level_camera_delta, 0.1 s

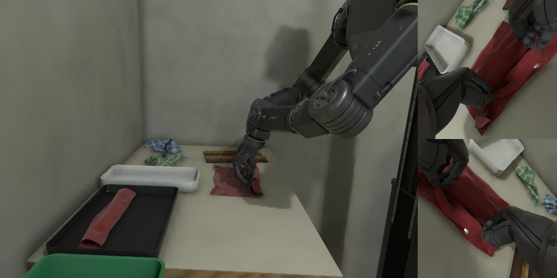R 162 343 1035, 35 94 -3, -94 35 3, 0, tips 14 39 102, 18 50 106, 3 45 103, -11 43 102, -23 45 92. L 136 346 898, 34 94 -8, 90 -35 -27, 0, tips 13 -38 102, 19 -47 106, 4 -46 104, -11 -41 102, -23 -43 92. Base. Camera 373, 1 24 97, 100 -2 0

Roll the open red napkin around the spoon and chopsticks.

R497503501t501511495i499487495m500498499r500500500l500500500 L495504501t502485493i498511496m500504498r500500500l500500500 B500500500
